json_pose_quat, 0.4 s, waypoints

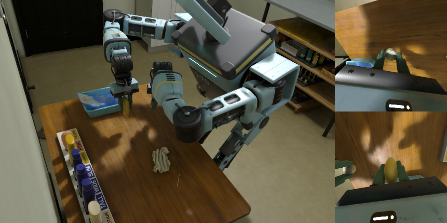R 440 -162 824, 0 8 -100, 100 -8 -1, 30. L 308 -138 809, 0 -22 -97, 49 85 -20, 30. Base. Camera 899 719 1598, -48 -61 -62, -82 57 7
{"right": {"position": [0.440, -0.162, 0.824], "rotation": [0.032, -0.734, -0.677, -0.028], "gripper": 0.030}, "left": {"position": [0.308, -0.138, 0.809], "rotation": [0.028, 0.252, 0.961, -0.109], "gripper": 0.030}, "base": [0.000, 0.000, 0.000]}

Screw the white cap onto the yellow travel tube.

{"right": {"position": [0.438, -0.148, 0.884], "rotation": [0.145, -0.599, -0.766, -0.184], "gripper": 0.029}, "left": {"position": [0.346, -0.105, 0.869], "rotation": [-0.035, -0.098, 0.943, -0.318], "gripper": 0.000}}
